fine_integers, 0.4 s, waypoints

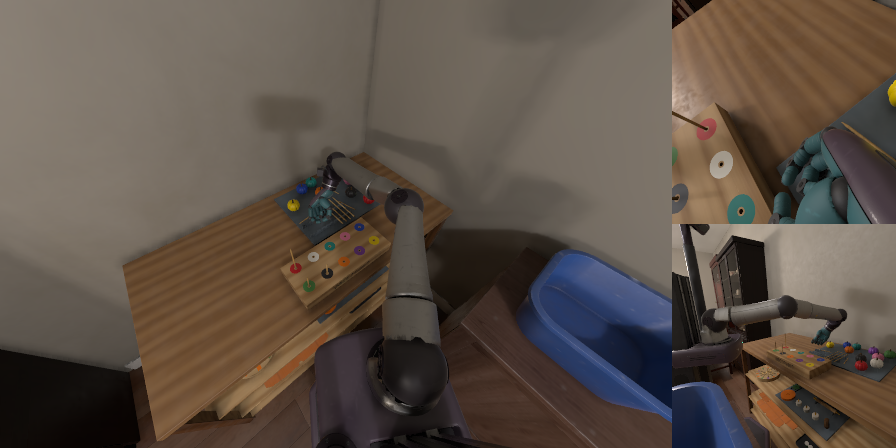R 572 114 94, -78 -14 -62, 23 85 -48, 1, tips 18 35 106, 18 59 108, 7 44 74, -10 40 66, -21 39 60. Base. Head -8 50. Camera 20 143 759, 63 -9 -77, -14 -99 0
57223,11443,9443,-5313,-22103,4439,107,1767,3524,10603,1821,5901,10786,663,4362,7380,-995,4008,6644,-2091,3892,5952,0,0,0,-1420,8765

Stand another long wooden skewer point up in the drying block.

61578,8892,7220,96,-26533,3884,93,1761,3531,10609,1820,5869,10771,660,4368,7397,-1000,4010,6662,-2025,3889,5947,-7,5,1,-1419,8763
